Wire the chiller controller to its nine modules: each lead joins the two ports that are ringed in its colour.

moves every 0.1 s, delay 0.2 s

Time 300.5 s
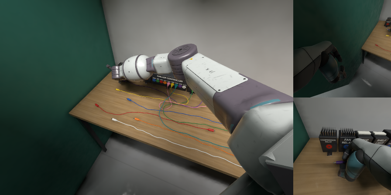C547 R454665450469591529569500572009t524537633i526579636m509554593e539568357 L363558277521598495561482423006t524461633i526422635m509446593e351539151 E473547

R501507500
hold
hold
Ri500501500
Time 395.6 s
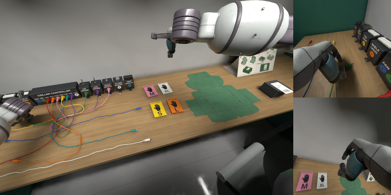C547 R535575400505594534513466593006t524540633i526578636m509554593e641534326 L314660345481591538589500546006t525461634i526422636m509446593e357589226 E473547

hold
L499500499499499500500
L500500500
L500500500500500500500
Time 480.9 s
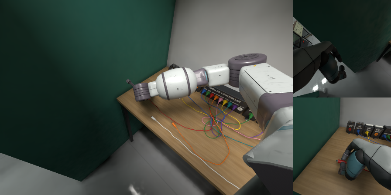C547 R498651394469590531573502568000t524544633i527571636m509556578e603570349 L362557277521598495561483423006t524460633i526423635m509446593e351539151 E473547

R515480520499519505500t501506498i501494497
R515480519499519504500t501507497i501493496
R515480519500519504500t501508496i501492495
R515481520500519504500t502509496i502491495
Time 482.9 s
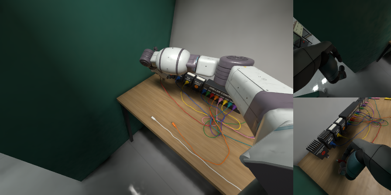C547 R536646442505581558580531449000t524544633i527571635m509556578e590575352 L362557277521598495561483423006t524460633i526423635m509446593e351539151 E473547

R519525520496515509500
R516517517497511507500
R513506513498507505500
R509500509499503503500
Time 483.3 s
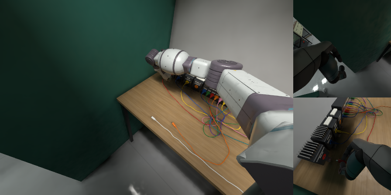C547 R543657450509585552563536431000t524544633i527571635m509556578e582579353 L362557277521598495561483423006t524460633i526423635m509446593e351539151 E473547

R505499505t501507497i501493497
R502500502t501504498i501495498
hold
R501500501
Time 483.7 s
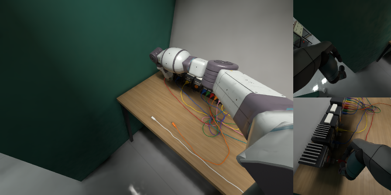C547 R546658454508586551559537428000t524544633i527571635m509556578e581579353 L362557277521598495561483423006t524460633i526423635m509446593e351539151 E473547

hold
hold
hold
R504500503
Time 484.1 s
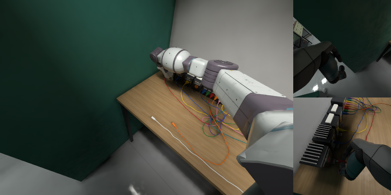C547 R547658454508586551559537428000t524544633i527571636m509556578e581579353 L362557277521598495561483423006t524460633i526423635m509446593e351539151 E473547

R507501507500501500500
R509501509
R508501509500501500500
R508500508
R507500507
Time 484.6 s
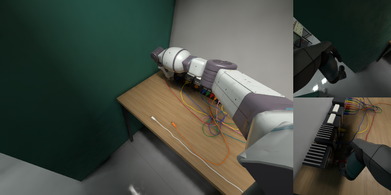C547 R550658457508586551558537428000t524544633i527571636m509556578e579578354 L362557277521598495561483423006t524460633i526423635m509446593e351539151 E473547

R506499505
R505499504
hold
Rt502506498
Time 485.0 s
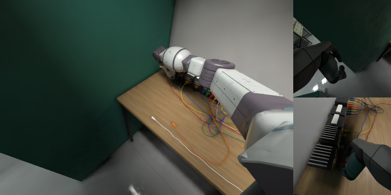C547 R552658459508586551558537427000t524544633i527571636m509556578e578578354 L362557277521598495561483423006t524460633i526423635m509446593e351539151 E473547

Rt502507498i501493497
R501501502t502508497i501492496
Rt503509496i502491495
Rt503510496i502490495
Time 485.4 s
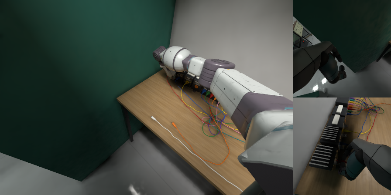C547 R552658459508586551558537428000t524544633i527571636m509556578e578578354 L362557277521598495561483423006t524460633i526423635m509446593e351539151 E473547

Rt503511495i502489494
Rt503513494i502487493m500500501
Rt504521489i504480488m500500502
R503501502t505526485i505476484m500500501
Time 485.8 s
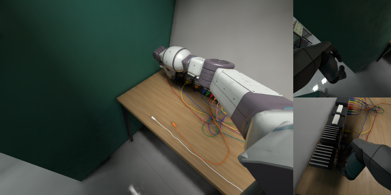C547 R552658460508586551558537428000t524544633i527571635m509556578e578578355 L362557277521598495561483423006t524460633i526423635m509446593e351539151 E473547

R504501503t505526484
R505500504t505527484i505475483
hold
R504501503m500500499
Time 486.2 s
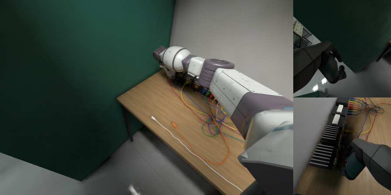C547 R553658460508586551558537428000t524545633i527571635m509556579e577578355 L362557277522598495561483423006t524460633i526423635m509446593e351539151 E473547

hold
hold
hold
hold
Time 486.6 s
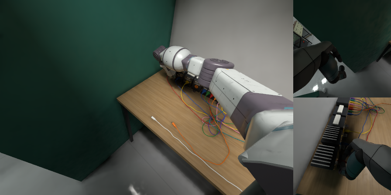C547 R553657461508586551558537428000t524545633i528571636m509556579e577578355 L362557277522598495561483423006t524460633i526423635m509446593e351539151 E473547

R505501504
R506500506
R508500507
R508501507
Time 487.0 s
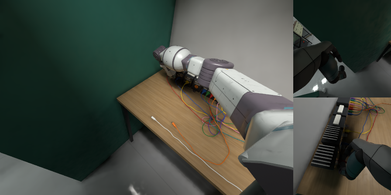C547 R553657461508586551558537428000t524545633i527571636m509556578e576578355 L362557277522598495561483423006t524460633i526423635m509446593e351539151 E473547

R508500506
R508500506
R508501506
R507501506
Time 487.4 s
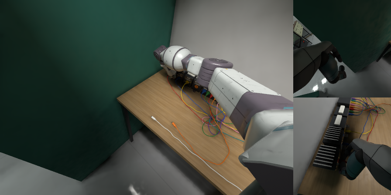C547 R554657462508586551558538428000t523546633i527572636m509556578e576578355 L362557277522598495561483423006t524460633i526423635m509446593e351539152 E473547

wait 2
R504501503t503514493i503485492
R501501500t501500500i500499500
R501501500t500499500i499500500
R501500500i499501500
R500497498t500500499i499501500
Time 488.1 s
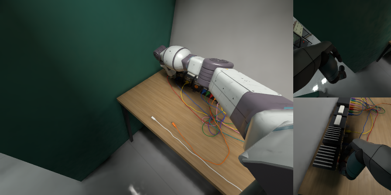C547 R554657461509586551558538427000t523544633i528572636m509556578e576577355 L362557277521598495561483423006t524460633i526423635m509446593e351539151 E473547

R499492495t500500499i500502500
R496484490500500500500t500496499i499506499m500500501
R492475486t501495500i499505499m500499506
R482467481500499500500m500498509
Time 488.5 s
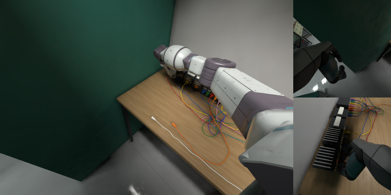C547 R553654459509586551558537427002t522543633i527575636m509556579e580576354 L362557277522598495561483423006t524460633i526423635m509446593e351539151 E473547

R473464476500498499500t501499501m500498509
R468466470500493498500i500499500m499500508
R469471466500487497500
R472477463499483496500m500501504
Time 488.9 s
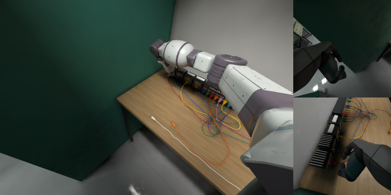C547 R544640450508585552562537430006t524539633i526578635m509553589e588572354 L362557277522598495561483423006t524460633i526423635m509446593e351539151 E473547

R476481463499482495500
R477484464499481495500
R477486465500480495500
R477486465500481495500
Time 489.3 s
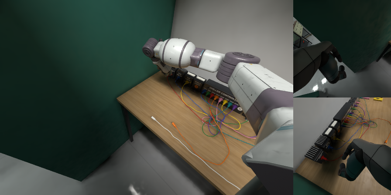C547 R533632435500585553579533448006t524540634i526577635m509554593e596569352 L362557277522598495561483423006t524460633i526423635m509446593e350539151 E473547

R477486464500481495500
R477485465500481495500
R477485465499481495500e506485501
R477486465499481495500e504479503
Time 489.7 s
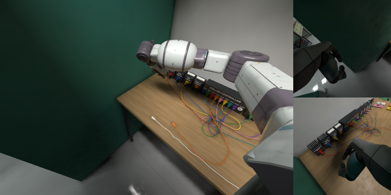C547 R524626420492585553592527472006t524540634i526577635m509554593e601567350 L362557277522598495561483423006t524460633i526423635m509446593e351539151 E473547

R477486465500481495500e503480502
R477486465500481495500e501479503
R478485467500481496500e499479503
R483489472499485496500e498485503
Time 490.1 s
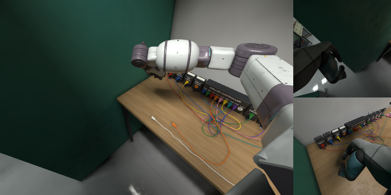C547 R514620406484585550598520498006t524540634i526577635m509554593e602558352 L362557277521598495561483423006t524460633i526423635m509446593e351539151 E473547

R487491480499489497500e498487502
R493497490499494499500e498491501
R497498497
hold
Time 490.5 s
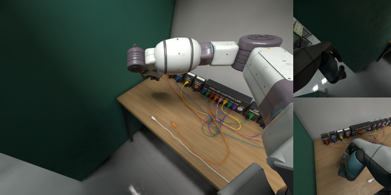C547 R508616397479586546598516515006t524540634i526577635m509554593e601553353 L362557277521598495561483423006t524460633i526423635m509446593e351539151 E473547

hold
B500500499
B496499491
B490498477
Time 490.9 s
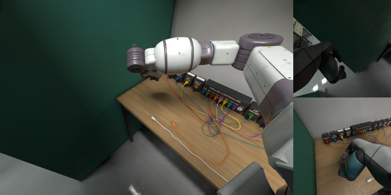C547 R508617397479586546598516515006t524540634i526577635m509554593e602553352 L362558277521598495561483423006t524460633i526423635m509446593e351539151 E473547

B482497460
B475496445
B470496434
B468496428
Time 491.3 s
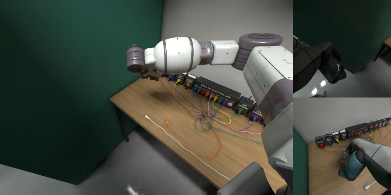C547 R509617397479587546598515515006t524540634i526577635m509554593e602553352 L362558277522597495561482423006t524460633i526423635m509446593e351539150 E473547

B468496428
B470496432
B474496440
B479497452
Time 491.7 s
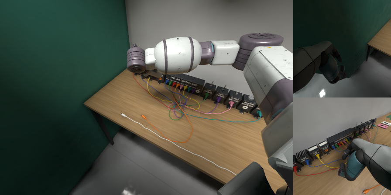C547 R508617397479586546598516515006t524540634i526577635m509554593e601553352 L362557277521598495561483423006t524460633i526423635m509446593e350539151 E473547

B486498468
R498501501500500499500 B494499485
hold
hold
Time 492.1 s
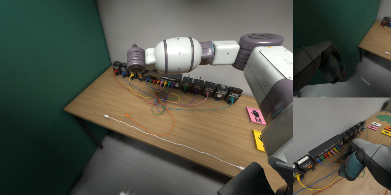C547 R508616397479586546597516515006t524540634i526577635m509554593e601553353 L362557277521598495562483423006t524460633i526423635m509446593e350539152 E473547

R499501501
hold
hold
hold
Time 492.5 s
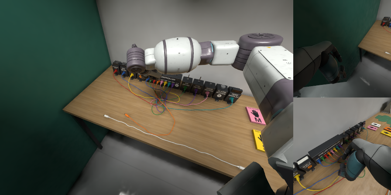C547 R509617397479586546598515515006t524540634i526577635m509554593e602553352 L362558277522598495561483423006t524460633i526423635m509446593e351539151 E473547

hold
hold
hold
hold
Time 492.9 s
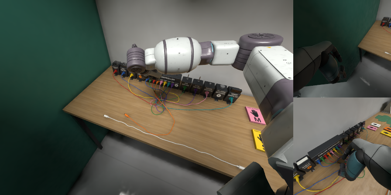C547 R509617397479586546598515515006t524540634i526577635m509554593e602553352 L362558277521598495561483423006t524460633i526423635m509446593e351539151 E473547

R495504491500496499500
R487509480500491498500
R477515467500486496500
R471518460501483496500e480495508
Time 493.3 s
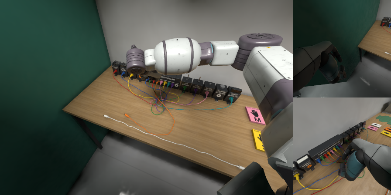C547 R506618393478587545597514521006t524540634i526577635m509554593e600554353 L362557277521598495561483423006t524460633i526423635m509446593e350539151 E473547

R468521455501481495500e475492510
R468520455500480495500e471490510
R467521456499480495500e466492510
R467521459500480495500e464497509
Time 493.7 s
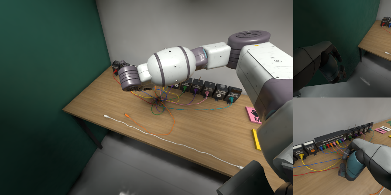C547 R494626376473588539589507545006t524540634i526577635m509554593e591552356 L362557277521598495561483423006t524460633i526423635m509446593e351539151 E473547

R468525460500481495500e460498509
R471529463499483496500e459497508
R477534471499487497500e464505505
R484538480500491498500e474516502
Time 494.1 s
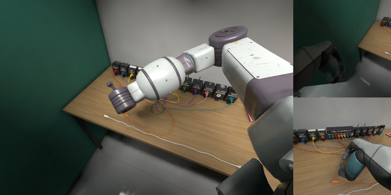C547 R481637359470590532574501567006t524540634i526577635m509554593e574550360 L362558277521598495561483423006t524460633i526423635m509446593e351539151 E473547

R491542490499495499500e482522500
R495541498
R496534503500499500500
R497525503
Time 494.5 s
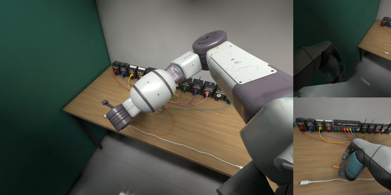C547 R476653354469591529568500573006t524540634i526577635m509554593e565558360 L362557277521598495561483423006t524460633i526423635m509446593e351539151 E473547

R498513501
hold
hold
hold
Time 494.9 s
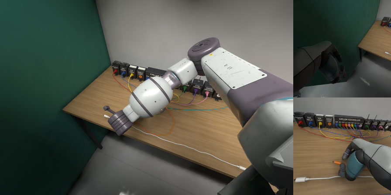C547 R475660355469591529568500573006t524540634i526577635m509554593e563562360 L362557277521598495561483423006t524460633i526423635m509446593e351539151 E473547

R497506507500496500500
R493511513500493500500
R493514513500493500500
R496514508500495500500
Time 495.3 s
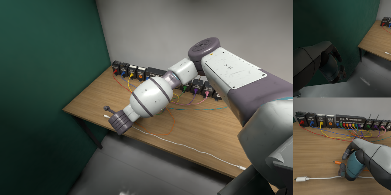C547 R474662357468591527564500577006t524540634i526577635m509554593e564562360 L362557277521598495561483423006t524460633i526423635m509446593e351539151 E473547

R499513503
R499510501
R500506500
hold
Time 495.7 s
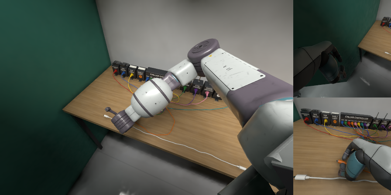C547 R472667359467591526561500579005t524540633i526577635m509554593e563563359 L362557277521598495561483423006t524460633i526423635m509446593e351539151 E473547

Rt500499501
hold
Rt500498501
Rt500500501i500498500
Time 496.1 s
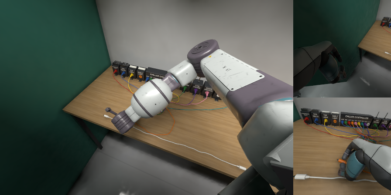C547 R472667359467591526561500579005t524540633i526577635m509554593e563563360 L362557277521598495561483423006t524460633i526423635m509446593e351539151 E473547

Rt500504500i501495500
hold
Ri501495500
Rt499500500i500499499
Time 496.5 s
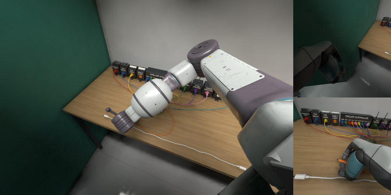C547 R472667359467591526561500579001t525542633i527573635m509554593e563564360 L362557277521598495561483423006t524460633i526423635m509446593e351539151 E473547

Rt500504498i501495497m500500497
Rt500508496i501492495m500499496
Rt501509496i502491495
Rt501510497i502491496m500500496
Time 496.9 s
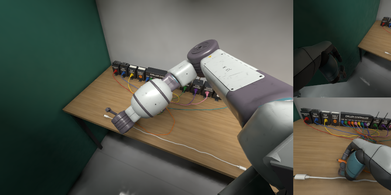C547 R472667359467591526561500579000t525543632i527572634m509554590e563564360 L362557277521598495561483423006t524460633i526423635m509446593e351539151 E473547

Rm500500496
Ri501491496m500500496
Rm500500496
Rm500500496
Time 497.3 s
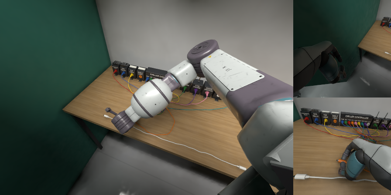C547 R472667359467591526561500579000t525544632i528571635m509554586e563564360 L362557277521598495561483423006t524460633i526423635m509446593e351539151 E473547

hold
Rm500500497
R501497500
R501492500m500501498
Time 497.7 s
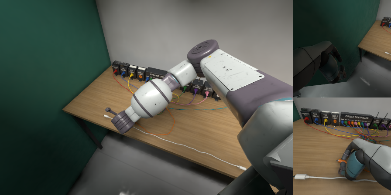C547 R472667359467591526561500579000t524544632i527571635m509554582e563564360 L362557277521598495561483423006t524460633i526423635m509446593e351539151 E473547

R500484500t501508497i501492496m500501498
R500478500t502504498i501495498m500501498
R499472500t502503499i501496499m500501499
R500472500e505481502
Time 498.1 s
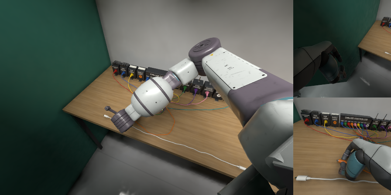C547 R473661359467591526561500579000t524544632i527571635m509555579e565560360 L362557277521598495561483423006t524460633i526423635m509446593e351539151 E473547

R500482500t501504499
hold
Ri501495497
Ri500496497
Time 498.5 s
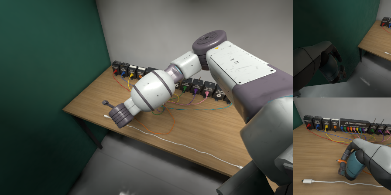C547 R472654359467591526561500579000t525543633i527572636m509556579e566556361 L362557277521598495561483423006t524460633i526423635m509446593e351539151 E473547

R500499502
R501494507500504501500
R502487514499509502500
R502479524499514503500
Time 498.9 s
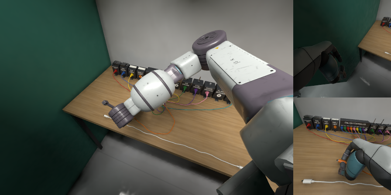C547 R473653360467591526562500578000t525543633i527572635m509556579e566555360 L362557277521598495561483423006t524460633i526423635m509446593e351539151 E473547

R502474531498517503500
R502472535498519503500i501496498
R503472535498520503500t501505498i501495498
R503474535499521504500t501506497i501494497
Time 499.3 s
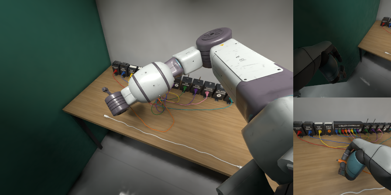C547 R474643372469590532578505562000t525543633i527572635m509556579e569552360 L362557277521598495561483423006t524460633i526423635m509446593e351539151 E473547

R503476536499520504500t501507497i501493497
R503482538500520503500t501508496i501492496e494494501
R503487539500520503500t502509496i502491496e491496501
R503495540501520503500t502510496i502491495
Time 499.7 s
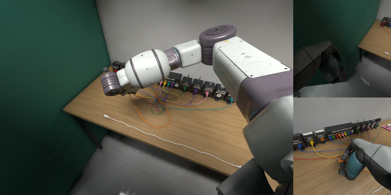C547 R475634387475589538592510537000t524544632i527571635m509556579e568550361 L362557277521598495561483423006t524460633i526423635m509446593e351539151 E473547

R503503542502520503500i502490495
R503513544502520503500t502510496
R504520546503520503500
R504527547503520503500
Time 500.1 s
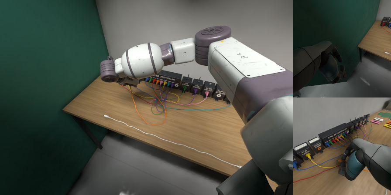C547 R477634404483587546599514509000t525544632i527571635m509556579e563552361 L362557277521598495561483423006t524460633i526423635m509446593e351539151 E473547

R504530547504520503500
R505533544502519504500
R507535540499517505500
R510534536496515505500
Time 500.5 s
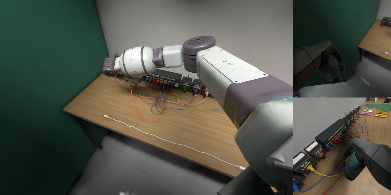C547 R479646423493585552597519482000t525544632i527571635m509556579e552561360 L362557277521598495561483423006t524460633i526423635m509446593e351539151 E473547

R511531531494514506500
R509521524495510505500
R507509519496506504500
R505501512
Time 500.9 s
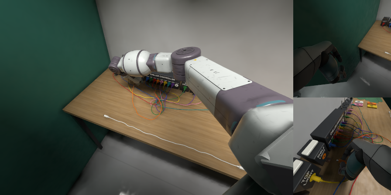C547 R483658436497589546589523461000t525544632i527571635m509556579e543570357 L362557277521598495561483423006t524460633i526423635m509446593e351539151 E473547

R503499507t502509496i501492496
R501500503t502508497i501493497
Rt501504498i500496498
R500500501i501496498
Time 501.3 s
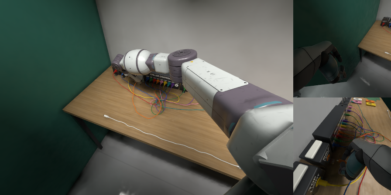C547 R484658440496589544588524459000t525544632i527571635m509556579e541570357 L362557277521598495561483423006t524460633i526423635m509446593e351539151 E473547

hold
Ri501495498
hold
hold
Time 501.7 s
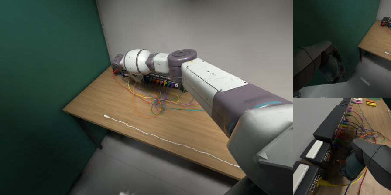C547 R484658440496589545588524459000t524544632i527571635m509556579e541570357 L362557277521598495561483423006t524460633i526423635m509446593e351539151 E473547

R503499505
R505499511
R507498514500501500500
R506499512
